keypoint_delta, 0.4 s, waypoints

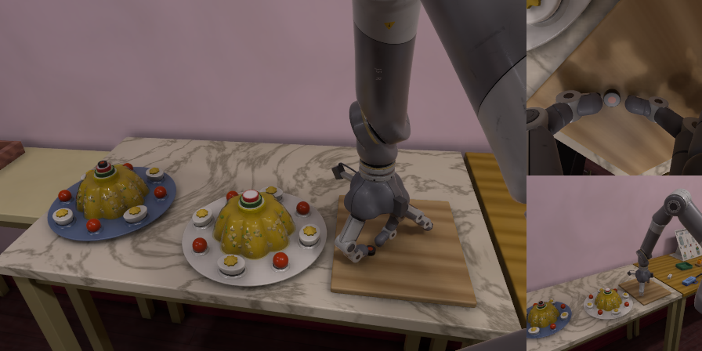R 173 568 614, 2 100 1, 84 -2 55, 25, tips 0 -26 158, 30 121 160, 0 23 160, -30 125 157. Base. Camera 592, -4 53 85, 100 7 0

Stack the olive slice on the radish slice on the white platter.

R498501499511500506495499495t500505500i500504496m500495500r500499501 B500500500
